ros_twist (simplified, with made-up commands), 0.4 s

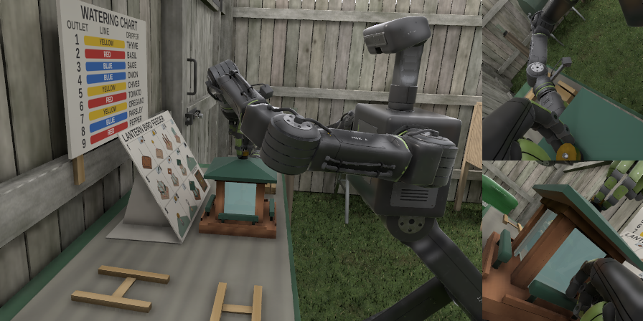R 408 -111 868, 23 53 -81, 33 74 58, 25, tips 16 20 107, 16 75 108, 6 43 74, -10 41 66, -21 39 60. L 419 -8 1035, 1 0 -100, 39 92 0, 22, tips 15 -26 124, 24 -63 126, 6 -62 126, -11 -42 56, -22 -42 51. Base. Camera 415 971 1271, 1 -97 -26, -100 -2 4

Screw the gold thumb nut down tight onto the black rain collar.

right_twist: {linear: {x: 0.000, y: 0.000, z: 0.000}, angular: {x: 0.00, y: 0.00, z: 0.00}}
right_gripper: {position: 0.010}
right_thumb: {thumb_x: 0.000, thumb_y: 0.000, thumb_z: 0.000}
right_index: {index_x: 0.000, index_y: 0.000, index_z: 0.000}
right_middle: {middle_x: 0.000, middle_y: 0.000, middle_z: 0.000}
right_ring: {ring_x: 0.000, ring_y: 0.000, ring_z: 0.000}
right_little: {little_x: 0.000, little_y: 0.000, little_z: 0.000}
left_twist: {linear: {x: -0.002, y: 0.001, z: -0.001}, angular: {x: 0.01, y: -0.01, z: -1.43}}
left_gripper: {position: 0.007}
left_thumb: {thumb_x: 0.000, thumb_y: 0.000, thumb_z: 0.000}
left_index: {index_x: -0.001, index_y: 0.003, index_z: -0.001}
left_middle: {middle_x: -0.002, middle_y: 0.002, middle_z: -0.002}
left_ring: {ring_x: 0.001, ring_y: -0.003, ring_z: 0.000}
left_little: {little_x: 0.000, little_y: 0.000, little_z: 0.000}
cmd_vel: {linear: {x: 0.000, y: 0.000}, angular: {z: 0.000}}
